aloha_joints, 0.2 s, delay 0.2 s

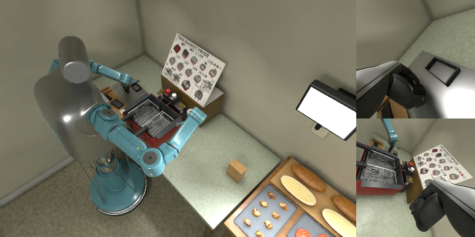R joints 66 91 -57 103 115 -66 -41, 402 -420 1132, 0 0 -100, 64 77 0, 0, tips 21 44 81, 17 48 124, 6 44 75. L joints 50 40 -80 96 29 -101 136, 426 302 842, 1 -1 -100, -21 -98 0, 35, tips 15 -22 124, 21 -72 125, 3 -71 125. Torso joints 395. Base. Camera -144 -946 2139, 41 47 -78, 75 -66 -1
[0.868, 0.705, -1.395, 1.676, 0.502, -1.768, 2.379, 0.36, 0.015, -0.022, 0.124, 0.021, -0.072, 0.125, 0.003, -0.071, 0.125, 1.153, 1.580, -0.986, 1.802, 2.003, -1.159, -0.714, 0.00, 0.021, 0.044, 0.081, 0.017, 0.048, 0.124, 0.006, 0.044, 0.075, 0.395, 0.000, 0.000, 0.000]

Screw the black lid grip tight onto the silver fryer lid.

[0.842, 0.509, -1.136, 1.309, 0.720, -1.999, 2.813, 0.37, 0.015, -0.021, 0.124, 0.021, -0.071, 0.125, 0.003, -0.071, 0.125, 1.155, 1.583, -0.984, 1.804, 2.005, -1.161, -0.712, 0.00, 0.021, 0.044, 0.081, 0.017, 0.048, 0.125, 0.006, 0.044, 0.075, 0.394, 0.000, 0.000, 0.000]
